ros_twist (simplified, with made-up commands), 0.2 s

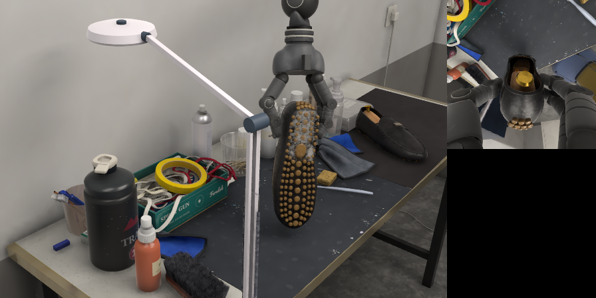R 752 -304 1001, 1 34 -94, -99 -15 -7, 65, tips 0 -44 176, 15 41 177, -15 44 178. Camera 1010 764 1493, -9 -89 -45, -100 8 3

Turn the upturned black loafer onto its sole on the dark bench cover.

twist: {linear: {x: 0.006, y: 0.007, z: 0.001}, angular: {x: 0.01, y: 0.14, z: -0.35}}
gripper: {position: 0.049}
thumb: {thumb_x: 0.000, thumb_y: 0.029, thumb_z: -0.006}
index: {index_x: 0.000, index_y: -0.019, index_z: 0.000}
middle: {middle_x: 0.000, middle_y: -0.026, middle_z: -0.003}
